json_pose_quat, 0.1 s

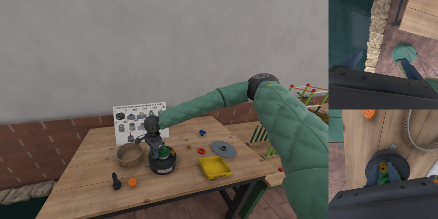R 632 -64 117, 0 0 -100, 89 46 0, 24. L 387 578 342, 0 0 -100, 0 -100 0, 110. Base. Camera 149 -16 641, 88 -19 -44, -21 -98 0
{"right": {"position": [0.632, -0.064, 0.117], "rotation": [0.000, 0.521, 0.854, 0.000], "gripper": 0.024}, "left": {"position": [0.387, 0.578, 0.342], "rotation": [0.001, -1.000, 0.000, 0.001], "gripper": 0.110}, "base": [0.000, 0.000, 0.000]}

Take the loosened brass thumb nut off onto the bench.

{"right": {"position": [0.631, -0.064, 0.117], "rotation": [0.000, 0.315, 0.949, 0.000], "gripper": 0.000}, "left": {"rotation": [0.001, -1.000, 0.000, 0.000]}}
